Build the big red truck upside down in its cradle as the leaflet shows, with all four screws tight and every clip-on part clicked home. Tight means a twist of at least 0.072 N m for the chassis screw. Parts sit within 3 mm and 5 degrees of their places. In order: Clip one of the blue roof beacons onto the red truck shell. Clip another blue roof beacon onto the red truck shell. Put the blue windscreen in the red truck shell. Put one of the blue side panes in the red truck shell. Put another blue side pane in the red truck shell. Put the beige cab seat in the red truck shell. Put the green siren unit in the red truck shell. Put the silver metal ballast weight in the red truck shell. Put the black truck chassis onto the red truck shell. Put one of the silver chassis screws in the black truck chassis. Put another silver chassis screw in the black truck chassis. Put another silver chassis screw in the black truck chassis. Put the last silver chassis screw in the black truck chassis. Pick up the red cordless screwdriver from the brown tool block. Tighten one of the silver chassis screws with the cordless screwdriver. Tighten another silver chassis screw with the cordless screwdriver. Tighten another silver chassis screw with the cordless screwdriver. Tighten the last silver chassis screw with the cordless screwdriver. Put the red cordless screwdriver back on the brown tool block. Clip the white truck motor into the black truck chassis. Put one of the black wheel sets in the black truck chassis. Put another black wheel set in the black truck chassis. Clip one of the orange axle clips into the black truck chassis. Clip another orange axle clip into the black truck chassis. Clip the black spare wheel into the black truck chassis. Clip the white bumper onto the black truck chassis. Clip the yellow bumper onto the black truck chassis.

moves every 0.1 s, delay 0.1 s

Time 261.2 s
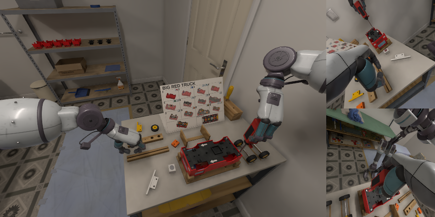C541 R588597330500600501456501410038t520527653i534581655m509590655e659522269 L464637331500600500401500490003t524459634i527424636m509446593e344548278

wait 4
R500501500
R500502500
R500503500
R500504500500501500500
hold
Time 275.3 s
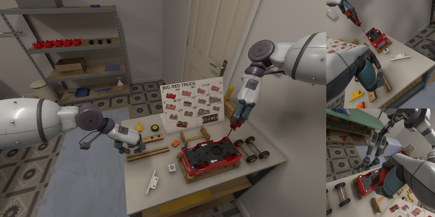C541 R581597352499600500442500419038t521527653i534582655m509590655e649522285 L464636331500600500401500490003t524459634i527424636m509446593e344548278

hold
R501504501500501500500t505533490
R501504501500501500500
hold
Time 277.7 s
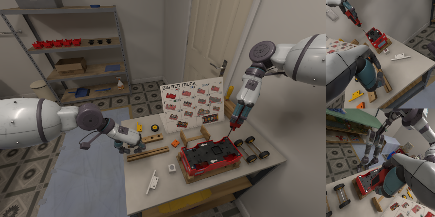C541 R581597352500600500438499422038t522527653i534582655m509589655e650522284 L464636331500600500401500490003t524459634i527424636m509446593e344548278

hold
R501504501499501500500
R501505501
R501505500500501500500
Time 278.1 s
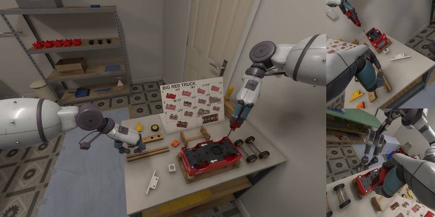C541 R581598352500600499437500422038t522527653i534582655m509589655e650522284 L464636331501600500401500490003t524459634i527424636m509446593e344548278

hold
R501504500500501500500
hold
R501505501499501500500
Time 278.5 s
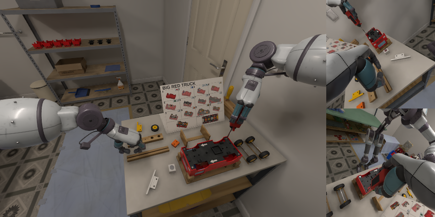C541 R581598352500600500436500423038t522527653i534582655m509589655e650522284 L464636331501600500401500490003t524459634i527424636m509446593e344548278

Rt503533491m499483494
R501504500500501501500
hold
R501505500500502500500
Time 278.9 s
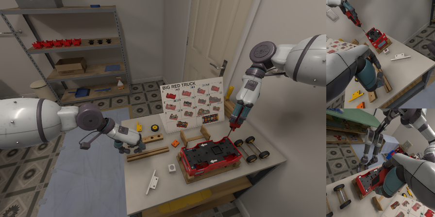C541 R581598352500600500436500424038t521527653i534581655m508589655e650523283 L464636331501600500401501490003t524459634i527424636m509446593e344548278

hold
hold
R500500501500500500500
Rt510534491i498484495
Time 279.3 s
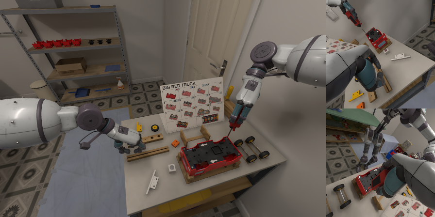C541 R581598352500600500435500424038t515526652i534580655m509590655e650523283 L464636331501600500401500490003t524459634i527424636m509446593e344548278

Rt513534491m499481493
Rt516535490i497486495
hold
Rt519535490
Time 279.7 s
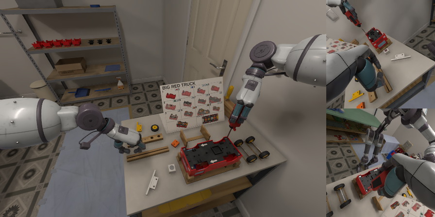C541 R581598352500600500436500423038t511526652i534578654m510590655e650523284 L464636331500600500401500490003t524459634i527424636m509446593e344548278

R500500500500498500500
R500500500500493500500t521536490
R500500499500489500500
R501500499500488500500
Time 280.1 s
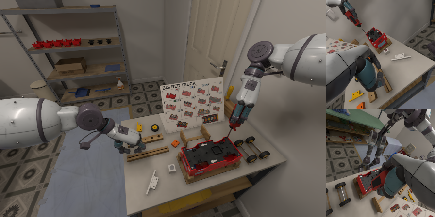C541 R581598352500600500446500416038t516526653i534580654m509590654e648523286 L464636331500600500401500490003t524459634i527424636m509446593e344548278

R501500498500488500500t517535490i497484495e494496507
R501500498500488500500
R501500499500491500500
Rm500484494
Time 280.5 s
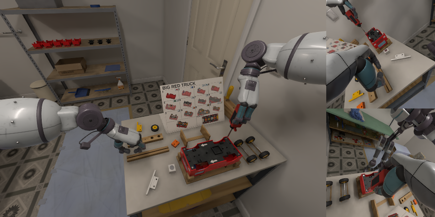C541 R582598352500600500462500408038t524525653i533581655m508588654e646522288 L464636331500600500401500490003t524459634i527424636m509446593e344548278

R500498500
R500496499t507535490
R500494500
R500491500
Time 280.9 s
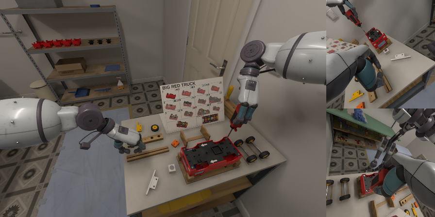C541 R582597352500600500462500407038t524526653i533581655m508588654e646522288 L464636331500600500401500490003t524459634i527424636m509446593e344548278

hold
R500501499500500500500
hold
Rt505535490m500485495
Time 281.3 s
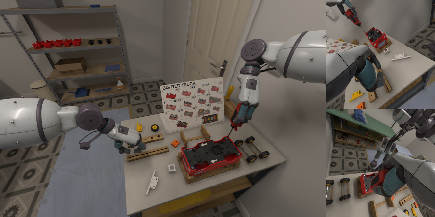C541 R582597352500600500463500407038t525526653i533581655m508588654e646522288 L464636331500600500401500490003t524459634i527424636m509446593e344548278

R499498500
hold
hold
hold
R500499500500501500500
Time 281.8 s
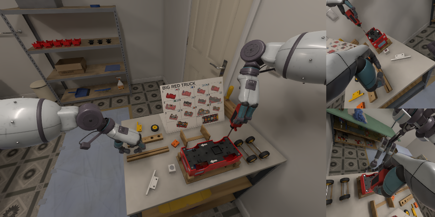C541 R582597352500600500463500407038t524526653i533581655m508588654e646522288 L464636331500600500401500490003t524459634i527424636m509446593e344548278

hold
R500499499500496500500t504534490i498482494
R500499499500491500500
R500498499500493500500
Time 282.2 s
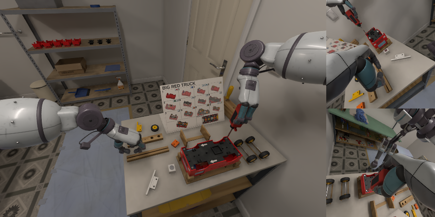C541 R582598352500600500469500405038t525526653i534581655m508588654e645522289 L464636331500600500401500490003t524459634i527424636m509446593e344548278

hold
Rt502534490
R500500500499500499500
hold
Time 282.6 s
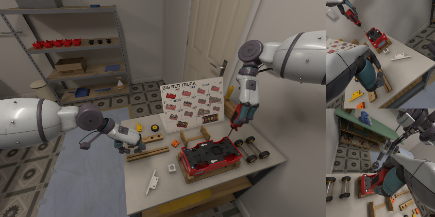C541 R582597352500600500471500404038t525526653i534581655m508588654e645522290 L464636331500600500401500490003t524459634i527424636m509446593e344548278

hold
hold
R500499499500499500500t501534490
hold
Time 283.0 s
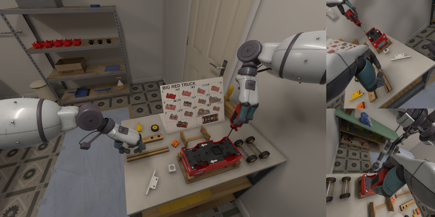C541 R582597352500600500471500404038t524526653i534581655m508588654e645522290 L464637331500600500401500490003t524459634i527424636m509446593e344548278

hold
R500499500
R500497500
R500494500
R500493500t501534490
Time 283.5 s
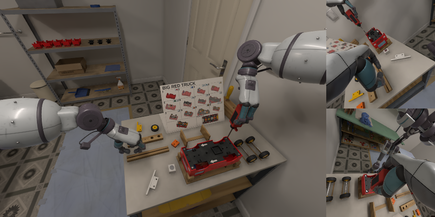C541 R582597352500600500472500404038t523526653i534581655m508588654e645522290 L464637331500600500401500490003t524459634i527424636m509446593e344548278

R500493500
hold
hold
hold
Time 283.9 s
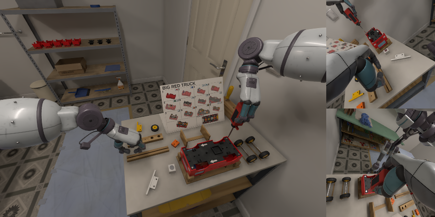C541 R582595352500600500472500404038t523526653i534581655m508588654e645521290 L464637331500600500401500490003t524459634i527424636m509446593e344548278

R500490500500501500500e501494497
R501481502500504500500e501490496
R505478508500515500500t500534490e504493493
R509483514500527500500e508498489
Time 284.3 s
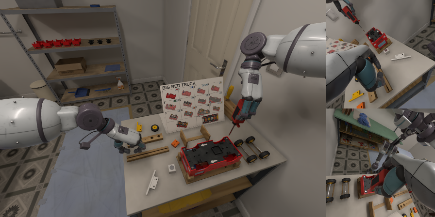C541 R583589353501600500463500407038t522526653i534581655m508588654e645519288 L464636331501600500401500490003t524459634i527424636m509446593e344548278

R512488518500534500500e510500487
R512492519500535500500e511500485
R512496519500535500500e512501483
R511495519501535500500e513503482
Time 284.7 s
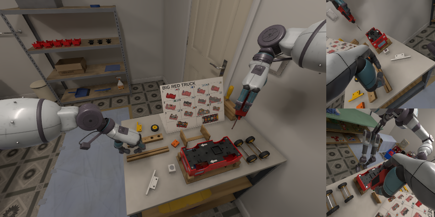C541 R587586361501600499423500436038t521526653i534581655m509589655e649519283 L464636331500600500401500490003t524459634i527424636m509446593e344548278

R511495518501535500500e514502479
R512498518501535501500e514503479
R512498518501535501500e513502480
R511498518501535500500e513501478
